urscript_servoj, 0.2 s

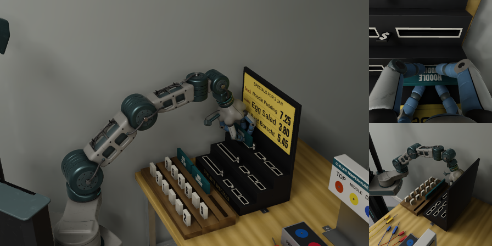R joints -30 64 43 45 -2 64 -41, 716 -251 150, 40 -25 -88, 91 21 35, 37, tips 0 -28 158, 28 0 157, 0 28 157, -28 0 157. Torso joints 537. Base. Camera -805 -851 1101, 76 42 -49, 49 -87 0
servoj([-0.5222, 1.1106, 0.7498, 0.7875, -0.0337, 1.1184, -0.7176])
rq_move(197)
set_thumb([0.000, -0.028, 0.158])
set_index([0.028, 0.000, 0.157])
set_middle([0.000, 0.028, 0.157])
set_ring([-0.028, 0.000, 0.157])
set_torso([0.537])
set_base([0.000, 0.000, 0.0000])

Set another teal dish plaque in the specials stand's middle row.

servoj([-0.5075, 1.0932, 0.7419, 0.7765, -0.0317, 1.1373, -0.7166])
set_index([0.029, 0.000, 0.157])
set_ring([-0.028, 0.000, 0.158])
set_base([0.000, 0.000, 0.0003])
